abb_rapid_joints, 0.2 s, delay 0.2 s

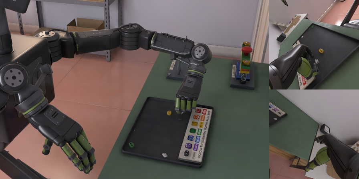R joints 114 72 -75 127 -92 95 -125, 384 -274 211, 0 0 -100, 100 0 0, 96, tips 15 -12 123, 21 106 124, 4 106 125, -13 107 122, -28 104 102. L joints 88 44 -89 56 128 -87 -90, 541 282 13, 0 -3 -100, 17 98 -3, 10, tips 17 -29 106, 18 -65 108, 7 -43 74, -10 -40 66, -21 -39 59. Torso joints 246. Base. Camera 745 -843 789, -28 81 -52, 94 33 0
T_ROB_R: MoveAbsJ [114.2,72.0,-74.8,127.4,-91.6,94.7,-125.4], vmax, fine, tool0;
T_ROB_R: g_MoveTo 96.0;
T_ROB_R: Set_thumb [14.9,-12.0,123.1];
T_ROB_R: Set_index [21.1,105.6,124.2];
T_ROB_R: Set_middle [4.0,106.3,125.3];
T_ROB_R: Set_ring [-12.5,106.7,121.6];
T_ROB_R: Set_little [-28.1,104.4,102.2];
T_ROB_L: MoveAbsJ [87.7,44.3,-89.2,55.7,127.6,-87.4,-90.3], vmax, fine, tool0;
T_ROB_L: g_MoveTo 10.2;
T_ROB_L: Set_thumb [17.3,-28.9,106.3];
T_ROB_L: Set_index [17.7,-64.9,107.8];
T_ROB_L: Set_middle [6.6,-43.3,74.3];
T_ROB_L: Set_ring [-9.7,-40.2,65.8];
T_ROB_L: Set_little [-21.5,-39.1,59.2];
Set_torso [245.9];
Set_base [0.0,0.0,0.0];

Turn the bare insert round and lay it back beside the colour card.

T_ROB_L: MoveAbsJ [86.6,45.2,-89.0,57.3,127.3,-86.6,-90.7], vmax, fine, tool0;
T_ROB_L: g_MoveTo 10.0;
T_ROB_L: Set_index [16.9,-64.2,108.3];
T_ROB_L: Set_middle [6.6,-43.4,74.0];
T_ROB_L: Set_little [-21.3,-39.1,59.3];
Set_base [-0.1,-0.1,0.0];
